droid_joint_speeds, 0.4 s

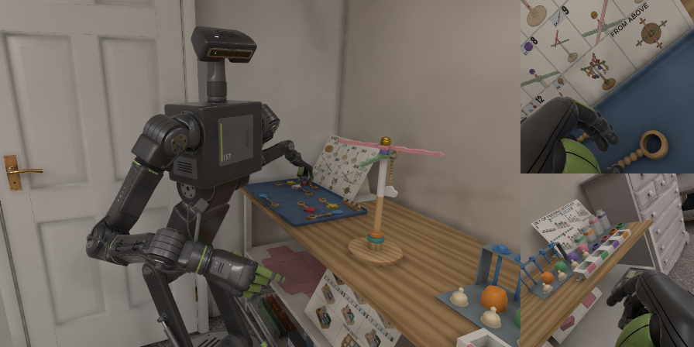R joints -17 29 23 120 81 -57 23, 395 -254 972, 19 85 -49, 98 -19 4, 47, tips 15 4 125, 16 89 126, 6 43 74, -10 40 66, -21 39 60. L joints -41 19 90 85 56 -67 -24, -52 712 857, 0 0 -100, -53 -85 0, 22, tips 15 -28 125, 24 -65 125, 7 -66 125, -10 -40 66, -22 -39 59. Torso joints 475. Base. Camera 786 -805 1383, -57 77 -27, 80 60 0

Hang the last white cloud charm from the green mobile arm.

[0.00, 0.00, 0.00, 0.00, 0.00, 0.00, 0.00, 0.51, 0.000, 0.000, 0.000, 0.000, 0.000, 0.000, 0.000, 0.000, 0.000, 0.000, 0.000, 0.000, 0.000, 0.000, 0.000, 0.01, -0.02, -0.01, 0.01, -0.02, 0.03, 0.00, 0.77, 0.000, 0.000, 0.000, 0.000, 0.000, 0.000, 0.000, 0.000, 0.000, 0.000, 0.000, 0.000, 0.000, 0.000, 0.000, 0.000, 0.000, 0.000, 0.000]
